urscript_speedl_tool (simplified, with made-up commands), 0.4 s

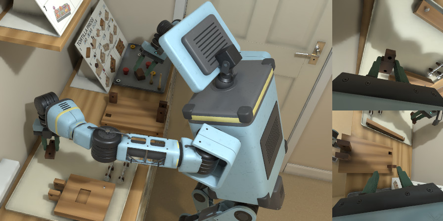R 9 1151 1383, -47 81 -36, -83 -54 -13, 50. L -323 1287 1035, 2 98 -19, 100 -2 -1, 35. Base. Camera 1380, 7 71 70, 99 -10 0

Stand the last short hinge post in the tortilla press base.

right: speedl(in_tool([0.108, 0.154, 0.059, -0.11, -0.03, -0.46]), a=5)
right: rq_move(171)
left: speedl(in_tool([0.101, 0.115, -0.069, -0.55, 0.22, -1.15]), a=5)
left: rq_move(197)
set_base([0.000, 0.000, 0.000])
